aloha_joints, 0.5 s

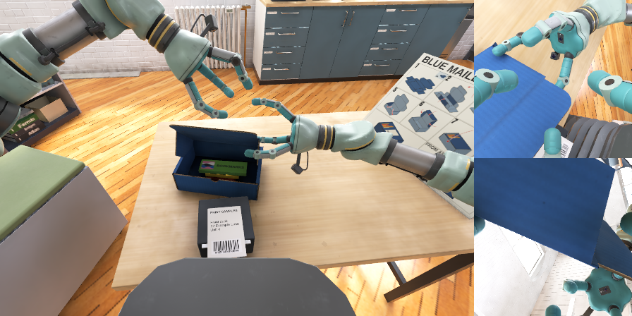R joints 71 49 -81 102 -22 31 46, 537 -46 954, 21 98 -6, -56 17 81, 129, tips 0 -73 146, 63 36 146, -63 36 147. L joints 99 31 -75 86 -81 86 -69, 520 11 1061, -6 -72 -69, -17 -68 72, 70, tips 0 43 147, 38 -22 146, -37 -22 147. Torso joints 243. Base. Head 0 44. Camera 108 -1 1282, 71 0 -70, 0 -100 0
[1.733, 0.549, -1.312, 1.503, -1.408, 1.504, -1.206, 0.50, 0.000, 0.043, 0.147, 0.038, -0.022, 0.146, -0.037, -0.022, 0.147, 1.244, 0.863, -1.412, 1.774, -0.392, 0.533, 0.810, 0.91, 0.000, -0.073, 0.146, 0.063, 0.036, 0.146, -0.063, 0.036, 0.147, 0.243, 0.000, 0.000, 0.000, 0.001, 0.773]

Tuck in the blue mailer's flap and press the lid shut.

[1.733, 0.549, -1.312, 1.502, -1.408, 1.505, -1.206, 0.50, 0.000, 0.043, 0.147, 0.038, -0.021, 0.146, -0.037, -0.022, 0.147, 1.168, 0.885, -1.347, 1.855, -0.456, 0.468, 0.647, 0.91, 0.000, -0.073, 0.147, 0.063, 0.036, 0.147, -0.062, 0.036, 0.147, 0.243, 0.000, 0.000, 0.000, -0.001, 0.772]
